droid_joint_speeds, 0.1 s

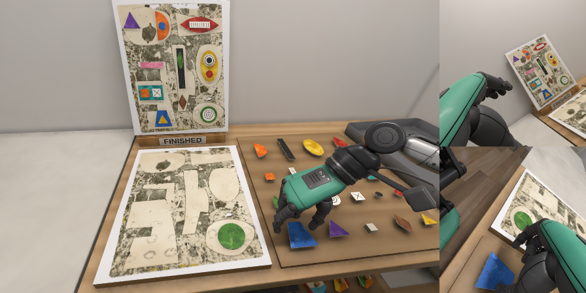R joints 50 78 -41 122 112 -71 -52, 381 -213 52, -2 0 -100, 3 100 0, 39, tips 15 10 124, 15 84 125, 6 44 74, -10 41 65, -22 40 58. L joints 121 129 -80 130 137 -51 -24, 355 362 304, 49 -45 -74, -72 26 -64, 96, tips 15 12 123, 21 -106 124, 4 -106 125, -13 -107 122, -28 -104 102. Torso joints 207. Base. Head -9 26. Camera 166 -14 421, 80 -14 -58, -15 -99 3

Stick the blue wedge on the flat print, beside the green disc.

[-0.15, 0.16, -0.05, 0.02, 0.02, 0.21, -0.22, 0.59, 0.000, 0.000, 0.000, 0.000, 0.000, 0.000, 0.000, 0.000, 0.000, 0.000, 0.000, 0.000, 0.008, -0.010, 0.009, 0.00, 0.00, 0.00, 0.00, 0.00, 0.00, 0.00, 0.00, 0.000, 0.000, 0.000, 0.000, 0.000, 0.000, 0.000, 0.000, 0.000, 0.000, 0.000, 0.000, 0.000, 0.000, 0.000, 0.000, 0.000, 0.000, 0.00, 0.00, 0.00]
